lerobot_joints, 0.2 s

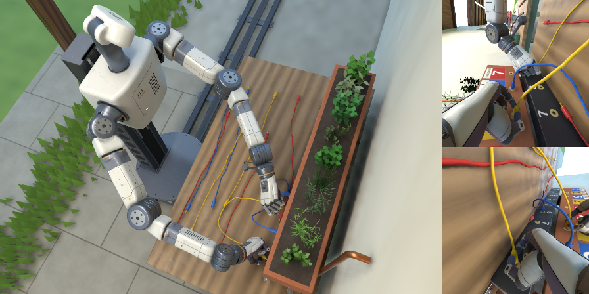R joints 55 38 -42 47 92 -57 -128, 748 -373 29, 72 -11 -68, -5 98 -21, 0, tips 25 36 106, 18 57 108, 6 45 63, -10 43 56, -21 42 51. L joints 74 -8 -80 41 76 -20 -58, 748 -203 132, 74 -15 -65, 1 98 -21, 2, tips 20 -33 107, 19 -57 109, 6 -45 63, -10 -43 56, -22 -42 51. Torso joints 662. Base. Camera 799 -553 1422, -26 35 -90, 91 40 -10
{"right_j1.pos": 55.1, "right_j2.pos": 37.7, "right_j3.pos": -41.6, "right_j4.pos": 46.6, "right_j5.pos": 92.2, "right_j6.pos": -56.7, "right_j7.pos": -127.6, "right_grip.pos": 0, "right_thumb_x.pos": 25.4, "right_thumb_y.pos": 36.2, "right_thumb_z.pos": 106.2, "right_index_x.pos": 18.4, "right_index_y.pos": 57.2, "right_index_z.pos": 107.6, "right_middle_x.pos": 6.3, "right_middle_y.pos": 44.6, "right_middle_z.pos": 63.0, "right_ring_x.pos": -9.9, "right_ring_y.pos": 43.0, "right_ring_z.pos": 56.0, "right_little_x.pos": -21.5, "right_little_y.pos": 41.7, "right_little_z.pos": 51.2, "left_j1.pos": 74.5, "left_j2.pos": -8.3, "left_j3.pos": -80.2, "left_j4.pos": 41.0, "left_j5.pos": 76.2, "left_j6.pos": -19.7, "left_j7.pos": -58.0, "left_grip.pos": 3, "left_thumb_x.pos": 20.0, "left_thumb_y.pos": -33.2, "left_thumb_z.pos": 107.5, "left_index_x.pos": 18.6, "left_index_y.pos": -56.6, "left_index_z.pos": 108.8, "left_middle_x.pos": 6.1, "left_middle_y.pos": -44.6, "left_middle_z.pos": 62.8, "left_ring_x.pos": -9.8, "left_ring_y.pos": -42.9, "left_ring_z.pos": 55.9, "left_little_x.pos": -21.8, "left_little_y.pos": -41.9, "left_little_z.pos": 51.0, "t1.pos": 661.7, "forward.pos": 0.0, "left.pos": 0.0, "turn_left.pos": 0.0}

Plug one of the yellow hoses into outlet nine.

{"right_j1.pos": 55.5, "right_j2.pos": 37.5, "right_j3.pos": -41.5, "right_j4.pos": 45.9, "right_j5.pos": 92.3, "right_j6.pos": -56.6, "right_j7.pos": -128.0, "right_grip.pos": 0, "right_thumb_x.pos": 21.9, "right_thumb_y.pos": 61.8, "right_thumb_z.pos": 86.3, "right_index_x.pos": 24.7, "right_index_y.pos": 31.9, "right_index_z.pos": 87.7, "right_middle_x.pos": 6.2, "right_middle_y.pos": 44.6, "right_middle_z.pos": 63.1, "right_ring_x.pos": -10.0, "right_ring_y.pos": 43.1, "right_ring_z.pos": 55.5, "right_little_x.pos": -21.5, "right_little_y.pos": 41.3, "right_little_z.pos": 50.7, "left_j1.pos": 74.4, "left_j2.pos": -8.2, "left_j3.pos": -80.2, "left_j4.pos": 40.8, "left_j5.pos": 76.5, "left_j6.pos": -19.8, "left_j7.pos": -58.3, "left_grip.pos": 0, "left_thumb_x.pos": 21.0, "left_thumb_y.pos": -59.4, "left_thumb_z.pos": 88.2, "left_index_x.pos": 25.9, "left_index_y.pos": -27.6, "left_index_z.pos": 82.9, "left_middle_x.pos": 6.1, "left_middle_y.pos": -44.6, "left_middle_z.pos": 62.7, "left_ring_x.pos": -9.9, "left_ring_y.pos": -43.0, "left_ring_z.pos": 55.6, "left_little_x.pos": -21.4, "left_little_y.pos": -41.9, "left_little_z.pos": 51.1, "t1.pos": 661.8, "forward.pos": 0.0, "left.pos": -0.1, "turn_left.pos": 0.0}
